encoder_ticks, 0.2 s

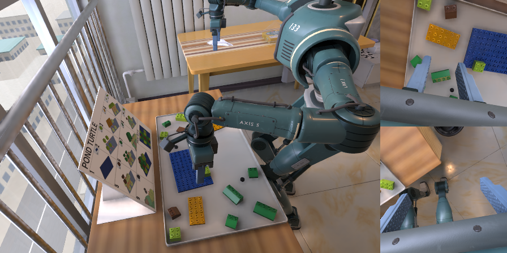R joints 96 52 -79 110 -81 103 -120, 420 -220 255, 0 0 -100, 0 -100 0, 110. L joints -10 92 13 96 88 -89 28, 388 537 185, 8 6 -100, 38 -93 -2, 40. Torso joints 342. Base. Camera 286 943 700, 20 -74 -64, -98 -19 -8
3140,2640,1145,3301,1126,3220,678,110,1936,3093,2192,3139,3055,1041,2370,40,342,0,0,2048

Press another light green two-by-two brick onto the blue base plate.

3139,2639,1144,3302,1124,3219,678,110,2009,2995,2175,3086,2965,968,2276,40,343,0,0,2048
